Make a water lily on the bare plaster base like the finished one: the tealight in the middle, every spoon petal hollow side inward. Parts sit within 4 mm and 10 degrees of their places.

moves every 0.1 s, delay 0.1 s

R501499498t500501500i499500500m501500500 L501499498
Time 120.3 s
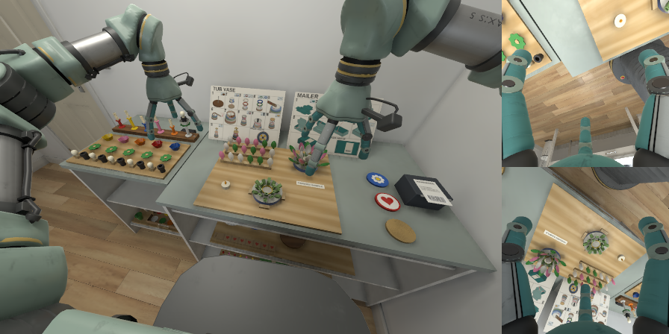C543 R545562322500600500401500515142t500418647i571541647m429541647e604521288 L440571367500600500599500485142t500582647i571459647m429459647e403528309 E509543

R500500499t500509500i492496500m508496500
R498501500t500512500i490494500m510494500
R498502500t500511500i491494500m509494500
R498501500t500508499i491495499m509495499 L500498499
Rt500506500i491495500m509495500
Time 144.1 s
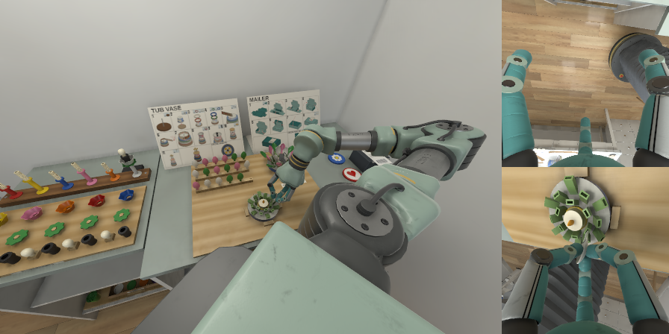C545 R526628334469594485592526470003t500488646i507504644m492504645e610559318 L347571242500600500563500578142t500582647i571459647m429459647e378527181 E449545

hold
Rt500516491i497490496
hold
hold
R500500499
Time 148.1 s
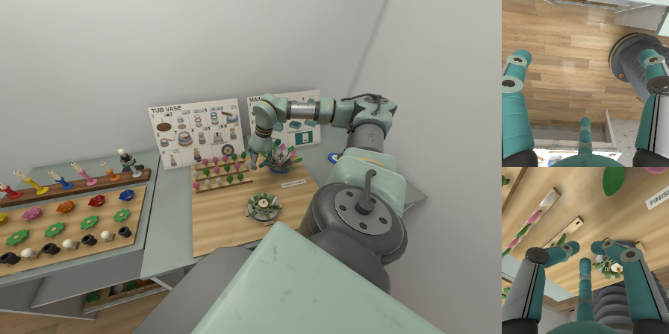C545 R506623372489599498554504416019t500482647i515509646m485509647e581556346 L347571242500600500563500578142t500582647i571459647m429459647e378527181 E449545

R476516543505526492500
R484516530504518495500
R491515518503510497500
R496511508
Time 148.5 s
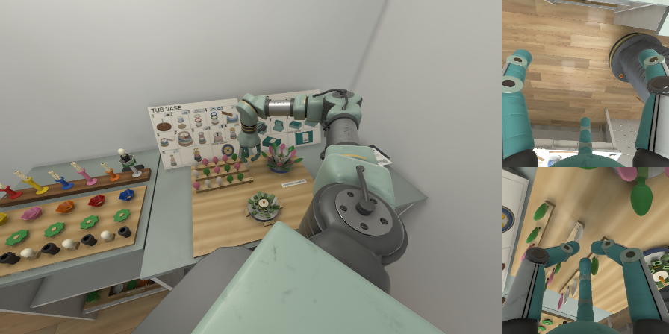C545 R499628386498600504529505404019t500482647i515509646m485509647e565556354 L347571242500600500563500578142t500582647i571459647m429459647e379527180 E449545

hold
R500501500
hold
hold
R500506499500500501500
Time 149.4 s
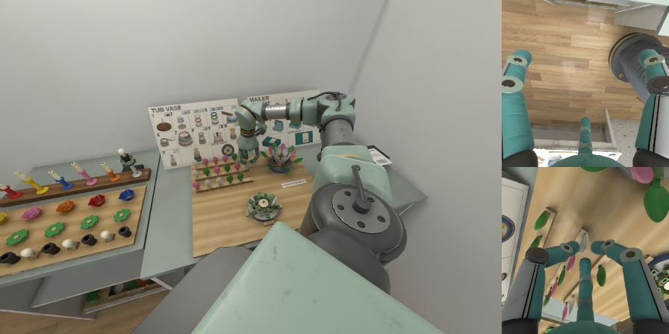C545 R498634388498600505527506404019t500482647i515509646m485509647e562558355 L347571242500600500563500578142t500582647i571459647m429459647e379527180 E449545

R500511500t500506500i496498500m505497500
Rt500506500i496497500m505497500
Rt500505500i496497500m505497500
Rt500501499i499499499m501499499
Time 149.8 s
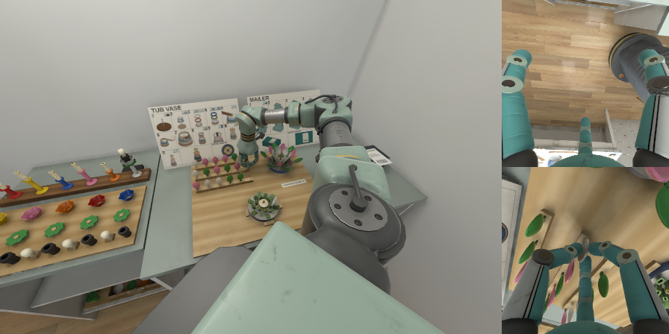C545 R497638388498600505527506404009t500488647i511507647m489506647e561560356 L347571242500600500563500578142t500582647i571459647m429459647e379527180 E449545

Rt500506496i494496496m507495495
R501500499t500511493i488493491m512492491
R501498499t500514492i484491490m516490489
R501491498i487491492m514490491
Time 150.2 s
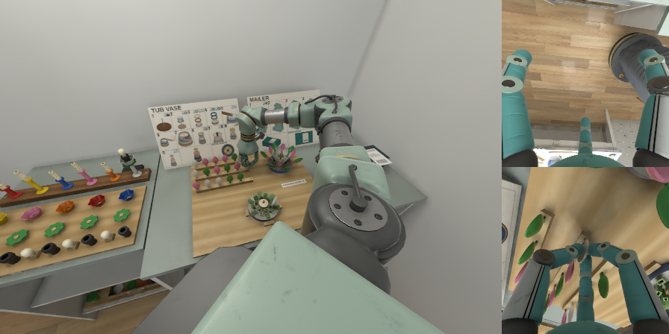C545 R498639388498600505527506404005t500489646i509506645m492506646e561560356 L347571242500600500563500578142t500582647i571459647m429459647e379527180 E449545

R501483497i491491493m513490491
R502478495500497500500i492491494
R503477493500493500500
R506481489499484501500
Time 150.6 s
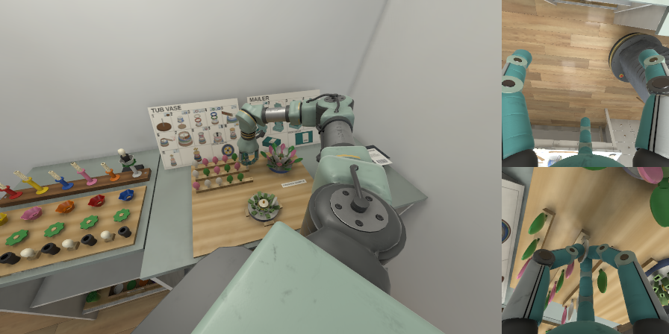C545 R498635388497600505528506404003t500490646i506506644m492506645e562559355 L347571242500600500563500578142t500582647i571459647m429459647e379527180 E449545

R509485485499473502500i492490494m512489491
R514488478498461503500
R518488470498452504500
R524487462499445505500
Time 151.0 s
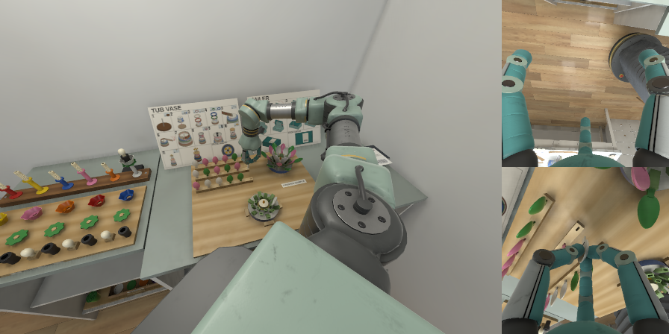C545 R500630384495600503550505414003t500490646i506506644m492505645e567557354 L347571242500600500563500578142t500582647i571459647m429459647e379527180 E449545

R529487454500440506500
R532488449501437508500i493490494m511489491
R534489445502437509500
R533491446503437510500
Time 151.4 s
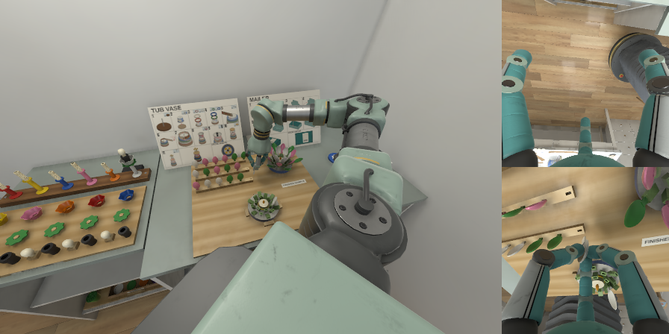C545 R508627371489599498591509460003t500490646i506506644m492505645e580557347 L347570242500600500563500578142t500582647i571459647m429459647e378527180 E449545

R531492449504438510500e542502466
R526494456505442510500e535503469
R522496463505448510500i494490495m511488492e528503473
R517498471504457509500e520503479
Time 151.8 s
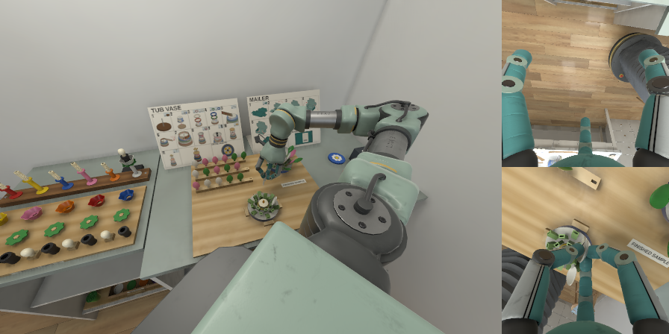C545 R518624355482598491594520527003t500489646i506505644m492505645e595557336 L347570242500600500563500578142t500582647i571459647m429459647e378527181 E449545

R513501477503467507500
R508506483502479504500
R504509488501489502500
hold
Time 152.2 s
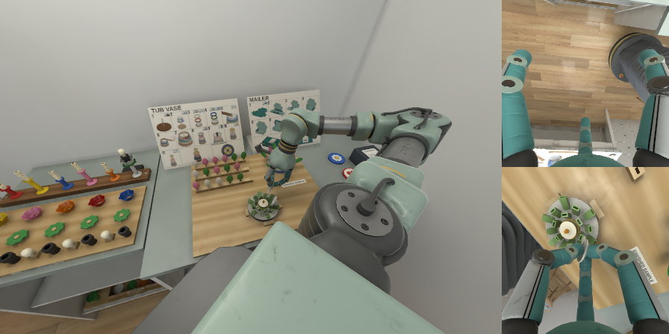C545 R523625347478597487574525563003t500489646i507505645m492505645e601558330 L347571242500600500563500578142t500582647i571459647m429459647e378527181 E449545

R500504496t500514492i495490495m510488492
hold
hold
hold
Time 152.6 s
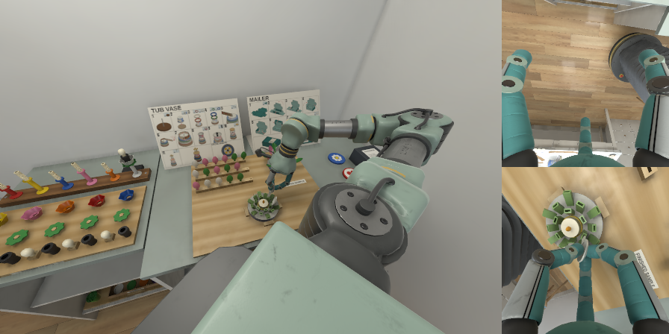C545 R523627345478597486571526566003t500489646i507505644m492504645e602558329 L347571242500600500563500578142t500582647i571459647m429459647e378527181 E449545

hold
R500499499500499500500t499515492i496490496
R500501499500496499500
R500503499500495499500
R499504499
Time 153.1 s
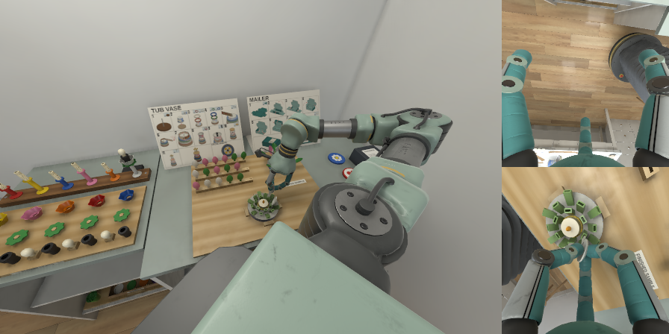C545 R523627345479597486570525567003t500489646i507504645m492504645e601558330 L347571242500600500563500578142t500582647i571459647m429459647e378527181 E449545

R499504498
R499505498
R500505498i497490496m509488492
R500505498
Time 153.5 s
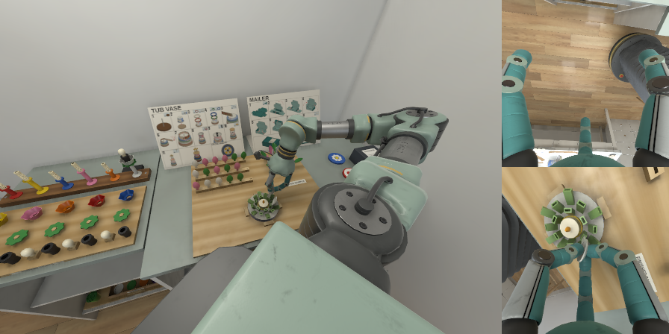C545 R523629345479597485568525569003t500489646i507504645m492504645e600558331 L347571242500600500563500578142t500582647i571459647m429459647e378527181 E449545

R500505498
R499505498
R499505498
R499505498
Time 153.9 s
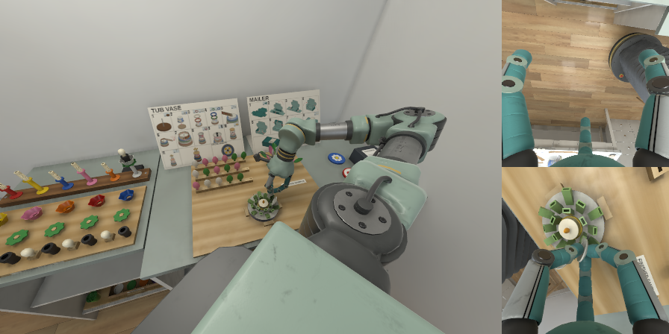C545 R522631345479597485568525569003t500489646i507504645m492504645e600558331 L347571242500600500563500578142t500582647i571459647m429459647e378527181 E449545

R499504498
R500502498
hold
Rt499516491m508488492
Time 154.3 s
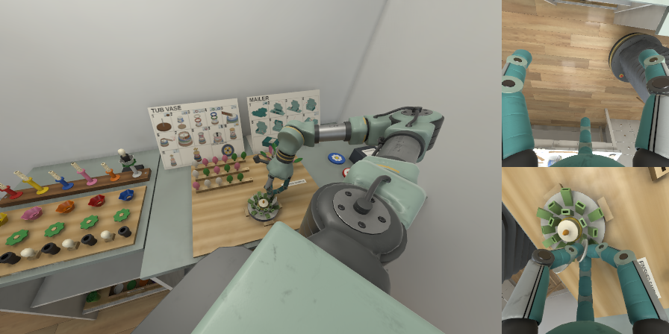C545 R522633344479597485568525569003t500489646i507504645m492504645e599558332 L347571242500600500563500578142t500582647i571459647m429459647e378527181 E449545

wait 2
R500498499t500508496i499495499m504494497
Rt500499500i499500500m500500501
Rt500498500i501501500m499501500
R501496499t500498500i503501500m498501500
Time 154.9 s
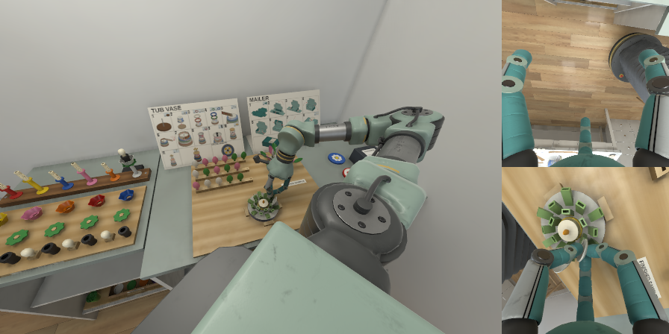C545 R522633344479597485568525569005t500487647i507505645m492505646e599558332 L347571242500600500563500578142t500582647i571459647m429459647e378527181 E449545

R502492500t500497500i504502500m497502500
R502485501i504502500m496502500
R502478502t500498500m496502500
R500474503500502499500i503501501
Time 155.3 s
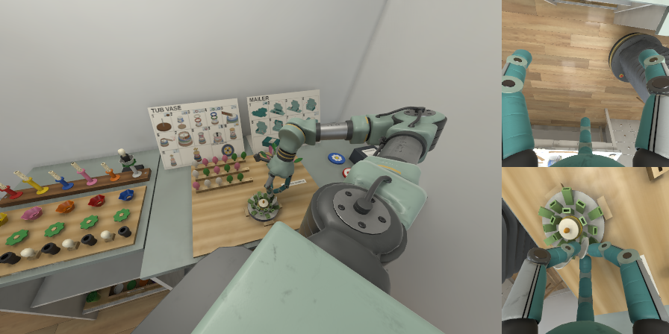C545 R523630345479597485568525569012t500484647i511507645m489507646e600558331 L347571242500600500563500578142t500582647i571459647m429459647e378527181 E449545

R495476504499509497500i503501501m497501500
R488480505498519495500t500499500m498501501
R479485506497532493500i502501501
R470488508497543491500i502501501
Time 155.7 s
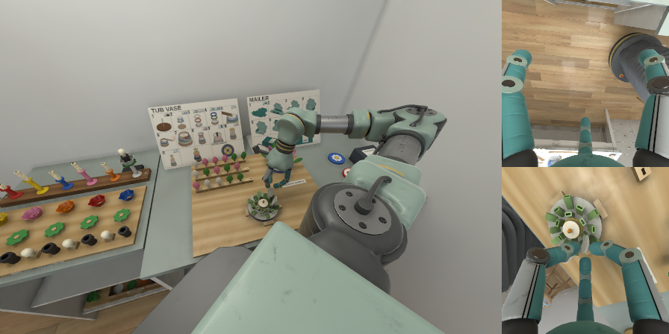C545 R521623346481597486577524560017t500483647i514508646m486508646e599557332 L347570242500600500563500578142t500582647i571459647m429459647e378527181 E449545

R457490511497552490500
R447491514497558489500
R437494516497562489500
R431498518498564490500e421495545 Le500500502
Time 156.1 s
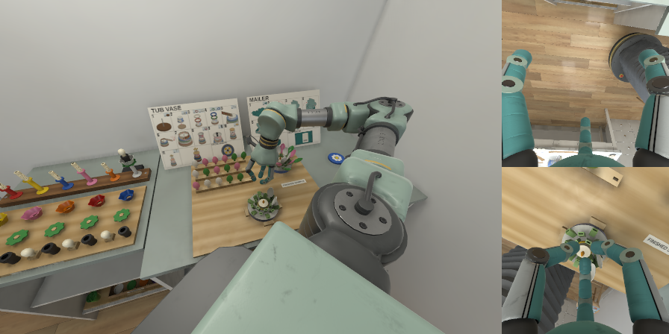C545 R507621351486599492599515509018t500482647i515508647m485508647e588557342 L347571242500600500563500578142t500582647i571459647m429459647e378527181 E449545

R429503518499565491500
R430507518501565492500
R437510515502564494500
R445512513503560495500
